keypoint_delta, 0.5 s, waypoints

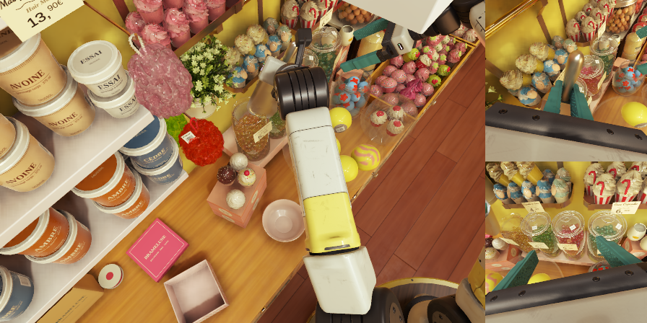R 230 576 610, -68 67 31, 41 0 91, 110. L 41 531 518, -6 60 80, 88 40 -24, 16. Camera 934, -8 88 46, 100 9 0

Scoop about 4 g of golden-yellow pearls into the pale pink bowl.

R500500500 L501476420496511488522533476
